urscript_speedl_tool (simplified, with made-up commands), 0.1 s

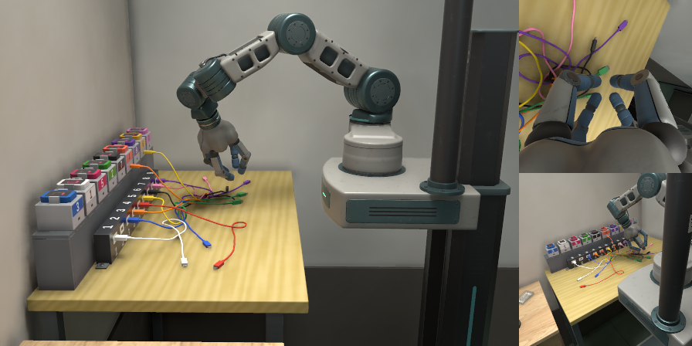R -75 391 1428, 32 87 38, 91 -16 -38, 28, tips 0 -23 158, 24 0 157, 0 23 157, -23 0 157. Base. Camera 479, 0 27 96, 100 0 0

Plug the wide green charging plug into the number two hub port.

speedl(in_tool([-0.018, -0.004, 0.008, -0.01, -0.05, 0.16]), a=5)
rq_move(211)
set_thumb([0.000, 0.000, 0.000])
set_index([0.000, 0.000, 0.000])
set_middle([0.000, 0.000, 0.000])
set_ring([0.000, 0.000, 0.000])
set_base([0.000, 0.000, 0.00])
